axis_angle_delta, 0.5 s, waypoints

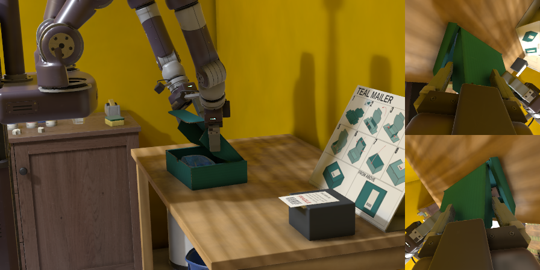R 468 -93 919, 15 51 -84, -23 -81 -53, 88. L 450 56 921, 23 -49 -84, 35 -76 54, 89. Base. Camera -13 -1885 1322, 24 95 -21, 97 -25 -4

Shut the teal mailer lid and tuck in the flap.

right position: -1.2 -3.0 -3.8; rotation: 0.98 0.21 0.01 0.5; gripper: 8.8
left position: -1.6 2.7 -4.0; rotation: 0.67 0.62 0.40 0.2; gripper: 8.8
base: 0.0 0.0 0.0
